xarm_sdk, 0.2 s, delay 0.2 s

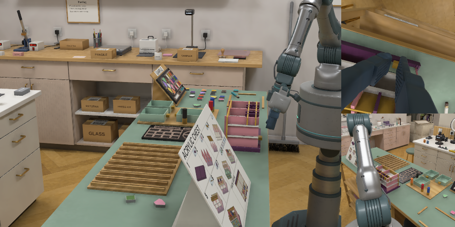R 244 559 948, 21 3 -98, -14 99 0, 13. Base. Camera 72 2250 1522, 31 -90 -30, -95 -33 -1
arm.set_servo_cartesian([244.4, 558.8, 948.1, 179.8, 12.2, -172.0])
arm.set_gripper_position(123)
base.move(0.0, 0.0, 0.0)

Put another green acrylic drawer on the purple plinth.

arm.set_servo_cartesian([283.1, 536.7, 1033.9, 180.0, 9.5, -172.2])
base.move(-0.1, -0.1, 0.0)
